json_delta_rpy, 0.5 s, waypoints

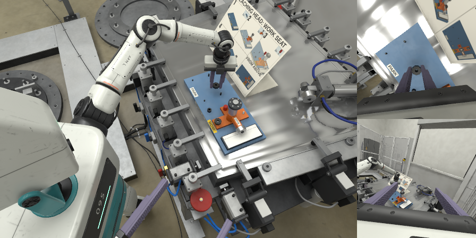R 359 3 481, 45 89 -7, 89 -44 13, 128. L 415 634 76, -1 1 -100, 100 8 0, 31. Base. Camera 357 -86 939, -9 51 -86, 99 13 -3

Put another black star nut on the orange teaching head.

{"right": {"position": {"x": 0.2, "y": 0.2, "z": 0.5}, "rotation": {"roll": 0.0, "pitch": 0.1, "yaw": 0.1}}, "left": {"position": {"x": 99.8, "y": -63.9, "z": -1.8}, "rotation": {"roll": 0.0, "pitch": 0.2, "yaw": 35.0}, "grip": 0.00}, "base": {"forward": 0.6, "left": -0.1, "turn_left": 0.0}}
